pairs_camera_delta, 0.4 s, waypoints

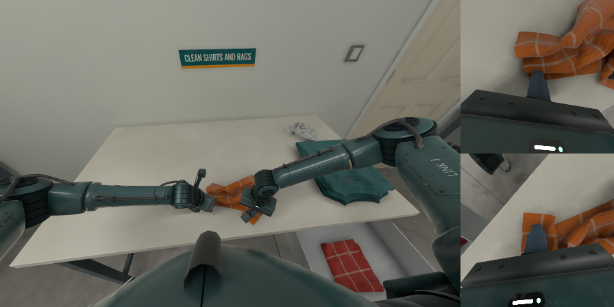R 85 228 586, -8 69 72, -92 -33 22, 0. L -82 190 624, 27 34 90, 86 34 -39, 0. Base. Head -7 43. Camera 1381, 0 -73 -68

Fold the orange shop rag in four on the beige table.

R: position x=+5 y=+3 z=+0 rotation rx=+0.2 ry=-1.1 rz=-1.6 | L: position x=-42 y=+28 z=-25 rotation rx=-0.4 ry=-8.4 rz=-7.5 grip=+1 | base forward=+0 left=+0 turn_left=+0.0 | head pan=-0.1 tilt=+0.0
